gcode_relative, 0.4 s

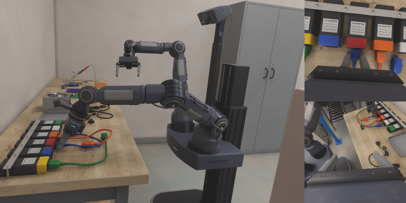R 423 -165 246, 14 72 -68, 97 -25 -7, 110. L 738 262 20, 47 0 -88, 0 -100 0, 25. Camera 632 1135 411, -26 -94 -23, -96 25 7

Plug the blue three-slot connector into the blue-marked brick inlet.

T1 G91 G1 X0.7 Y0.1 Z-0.2
T2 G91 G1 X-6.0 Y-0.3 Z-0.5 A0.0 B0.0 C0.0 S0.0
